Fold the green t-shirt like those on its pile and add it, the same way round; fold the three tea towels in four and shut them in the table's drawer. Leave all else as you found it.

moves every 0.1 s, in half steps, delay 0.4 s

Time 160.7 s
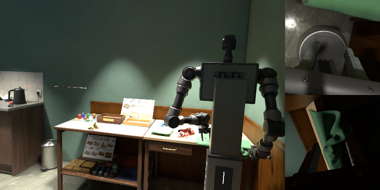C506 R727653637523534591491594467050e701574539 L643639661521597516595484472049e560589622

B445500500
B440500500
B434500500
B431500500
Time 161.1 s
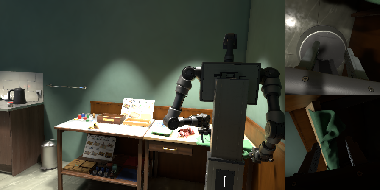C506 R723652624523534591491594467050e697574526 L640639648521597516595484472049e557589610

B428500500
B428500500
B429500500
B429500499
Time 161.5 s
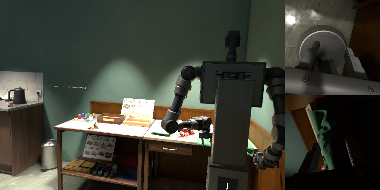C506 R717652600523534591491594467050e691574502 L634639624521596516595484472049e551589586

B432500499
B437500500
B440500500
B446500500
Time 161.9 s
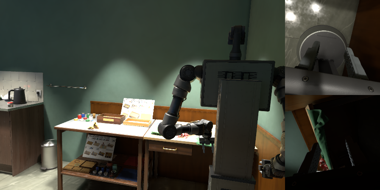C506 R709652570523534591491594467050e684574472 L626639594521596516595484472049e543589556

B452500500
B461500500
B469500500
B477500500
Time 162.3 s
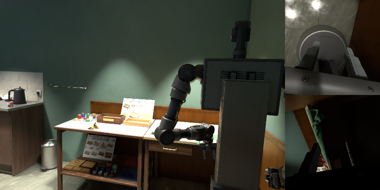C506 R703652544524534591491594467050e677574446 L619639568521596516595484472049e536589530

B486500500
hold
hold
hold
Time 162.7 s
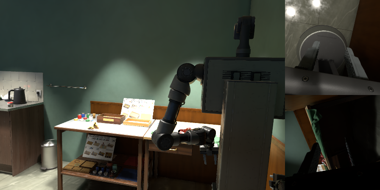C506 R698652526524534591491594467050e672574429 L615639551521596517595484472049e532589513

hold
hold
hold
L500500500
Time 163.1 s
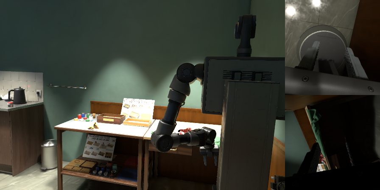C506 R697652523524534591491594467050e671574425 L614639547521596516595484472049e531589510

L503502505502506499500
L508506508506514498500
L512510507512522497500
L515512511517528495500e495498497
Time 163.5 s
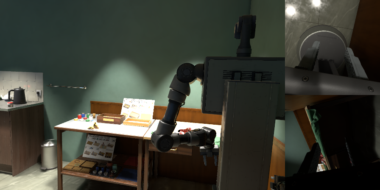C506 R697652523524534591491594467050e671574426 L614639547521596516595484472049e531589509

L517514516521536494500e501498481
L521518517523544494500e502500475
L523518519530550494500e497498482
L525518516536554497500e498498478
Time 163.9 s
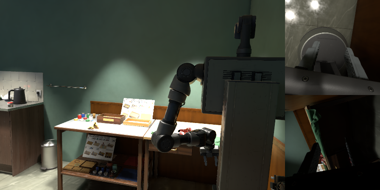C506 R698652524524534591491594467050e671574426 L615640549523596518592485463049e531589509

L525518516541558498500e500496475
L524518514545560499500e499496473
L522516513549562499500e499496471
L519514509554560502500e499496471
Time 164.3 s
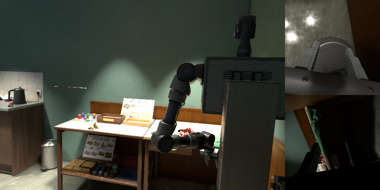C506 R698652524524534591491594467050e671574426 L620644552534591525576490435049e531589505

L516512506557558504500e499494471
L513508503559556505500e499494471
L508506500562552507500e499494471
L505504497562546507500e499494471
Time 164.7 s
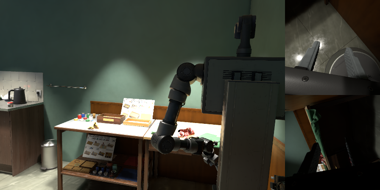C506 R698652524524534591491594467050e671574426 L624647555546582534546511412049e531588500

L502502491560540507500e499494473
L500498492556536508500e500494475
L497498488554532511500e500494477
L494496491548524510500e501494481
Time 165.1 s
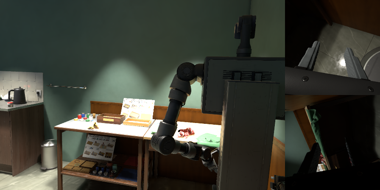C506 R698652524524534591491594467050e671574426 L628650556561566544504553415049e531587495

L493496487543520507500e499494482
L494496491536516505500e500496485
L494496491528512505500e501496489
L496496493520508505500e500498492
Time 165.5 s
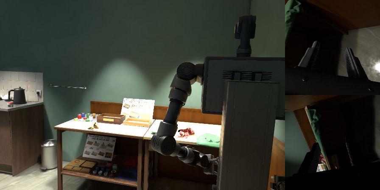C506 R698652524524534591491594467050e671574426 L628649555571550550481582446049e531586490

L499498496513504503500e501498496
L500500500
hold
hold
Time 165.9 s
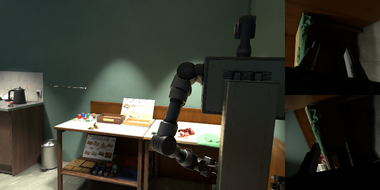C506 R697652524524534591491594467050e671574426 L626649552575540553471592472049e531585487

hold
B505500506
B516500517
B529501532
B541502545
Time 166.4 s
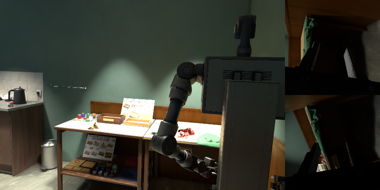C506 R698652524524534591491594467050e671574426 L626648552575537554470593478049e531584486

R501502510 L500502508 B551503556
B558503563
B562504567
R498500501 L498500499 B565504570
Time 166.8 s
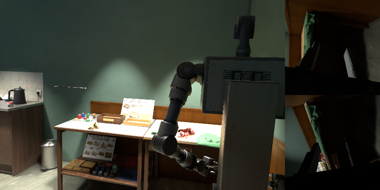C506 R697652532519534592493594467050e675574434 L624648557573537558471593477049e532584488

B563504568
B559504564
B551503556
R499498496 B541502543
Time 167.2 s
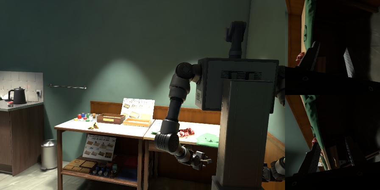C506 R690652570502534594499594466050e687574469 L614648581561537570475593472049e536584496

B529501530
B516501516
R504498493 L503498495 B508500502
B512500487
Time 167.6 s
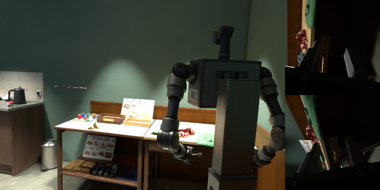C506 R675653607484534593506594466050e692574506 L599649603547538580481593467049e539584504

B524500471
L500502506 B537499456
B548498442
B557497432
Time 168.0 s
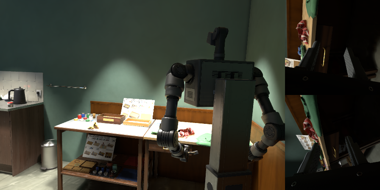C506 R669653618479534592508594466050e692574519 L593649610542538583483593466049e539584508

R502502501 L503502503 B562496427
L504500499500502500500 B564496425
B563496426
B559496431
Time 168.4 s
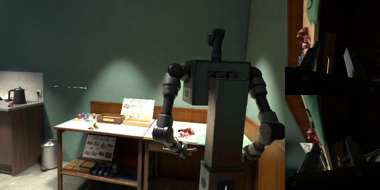C506 R676652625490534594504594466050e686574525 L599648626551537577480593469049e533584532

B552497438
B543498450
B532498464
R499498496 B518499480
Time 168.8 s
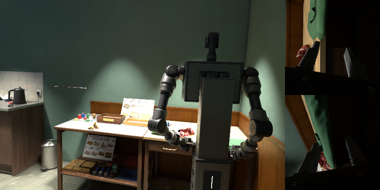C506 R689652638510534593496594466050e677574537 L614648655567537564473593474049e529584577

hold
L497498495
R497498497
hold
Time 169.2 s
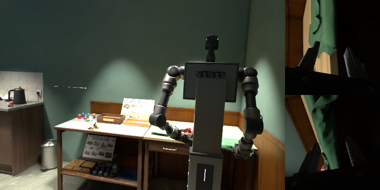C506 R700653645524534591491594467050e673574547 L628649674576537553469593478049e532584609

hold
hold
hold
hold
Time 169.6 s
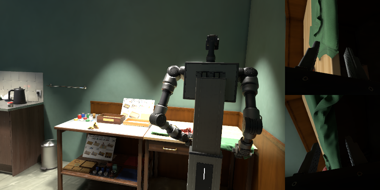C506 R700652645525534591491594467050e672574548 L629648675577537552469593479049e533584612

hold
hold
R507504502503504505500
R511506501507510513503
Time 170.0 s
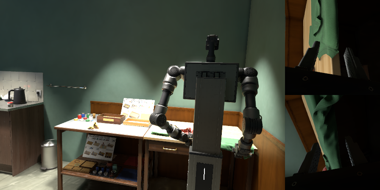C506 R700652646525534591491594467050e672574548 L629649675577537552469593479049e533584611

R517510502512514522500
R519514501515518525505
R523516502515520527500
R524514504515520527500
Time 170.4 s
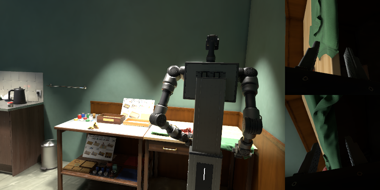C506 R700653646525534591489594468050e672574548 L629649675577537552469593479049e533584611

R524514504516520529500
R523516502518520528504
R523516500517520526500
R525516502515520527500
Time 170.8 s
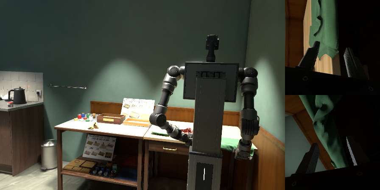C506 R704655646530530591473594478055e670577553 L629648675577537552469593479049e533584611

R523516502516520529500
R523516502516520529504
R523516502515520527500
R523516502515520527500
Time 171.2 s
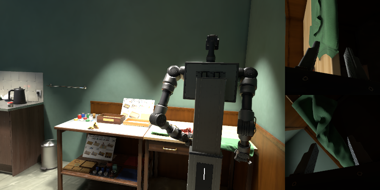C506 R709658647538525589451587497059e668580559 L629648675577537552469593479049e533584611

R523516502515520527500
R523516500515520525500e500510525
R515510500508512516500e510506508
Re516502492
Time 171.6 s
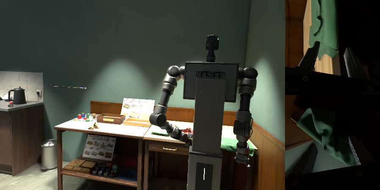C506 R714662647546524586435574514063e666583566 L629648675577537552469593479049e533584611

Re521500486
R500500500500500500500e524500488
R500502500501502502503e523502494
R509506502506508509500e511506510
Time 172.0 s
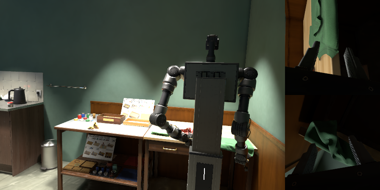C506 R718665647552524582426560530063e667585570 L629649675577537552469593479049e533584611

R516512506513516517500e497510528
R521516509518522522500e485514545
R520516513522524521500e484516556
R521518515524524521500
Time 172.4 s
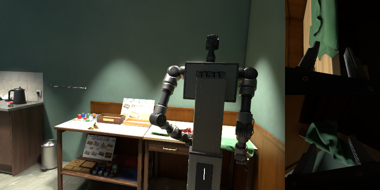C506 R719665647552524582426560530066e671585568 L629648675577537552469593479049e533584611

R519518516522524519500
R516514512516520514500
R510510508513514511500
R507504502506508507500
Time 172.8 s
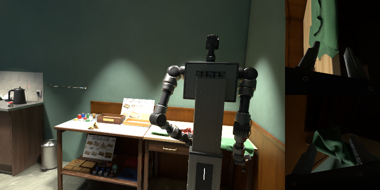C506 R722668649560522577424545547066e670587576 L629648675577537552469593479049e533584611

hold
hold
R507504511499500498500
R514506523497500497500
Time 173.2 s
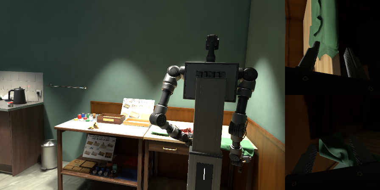C506 R726671651568519571427529562066e669590587 L629648675577537552469593479049e533584611

R521506532497498495500
R521508532497498495500
R520508530497498497500
R517506526495500497491
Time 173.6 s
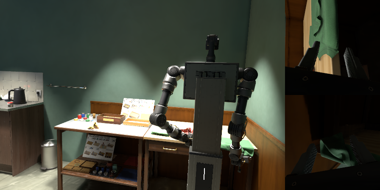C506 R726671652569519570428528563066e669590588 L629648675577537552469593479049e533584611

R510504516e503502518
R505502505499500498483e496500509
R501500498500500500500e496500499
R501500498500500500491
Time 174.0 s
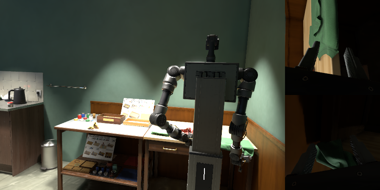C506 R730673658569518570428532562066e674592594 L629649675577537552469593479049e533584611

R501500498
R503500497500500500490
hold
R501500498500500500490
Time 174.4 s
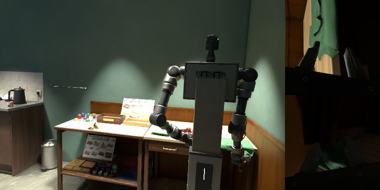C506 R732673660569519570429534562047e674592597 L629649675577537552469593479049e533584611

R501500498
R501500498500500500491
R501500498
R501500498500500500495
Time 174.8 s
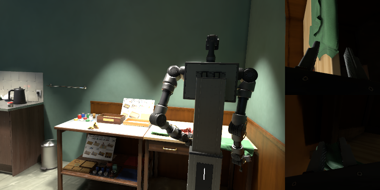C506 R732673660569519570429534562028e674592596 L629649675577537552469593479049e533584611

R501500498
R501498498
hold
R500500500
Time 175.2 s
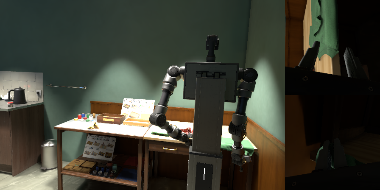C506 R733673659569519570429534562007e674592596 L629648675577537552469593479049e533584611

hold
hold
hold
R501494496495496495500
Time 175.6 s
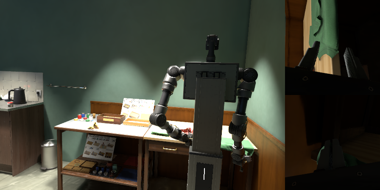C506 R733673659569519570429534562003e674592595 L629648675577537552469593479049e533584611

R502490493489492490500
R503484489483488484500
R505480486480486480500
R505476486478486479500
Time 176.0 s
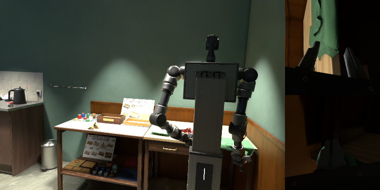C506 R733673659569519570429534562003e674592596 L629648675577537552469593479049e533584611

R505476486478486479500
R505476486478484479500
R505478486478484479500
R503478487478484479500
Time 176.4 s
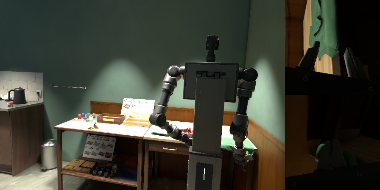C506 R734670657566520573428547552003e673591589 L629648675577537552469593479049e533584611

R505478486478484479500
R504478491478484479500
R503476497476486479500
R504476499476486479500
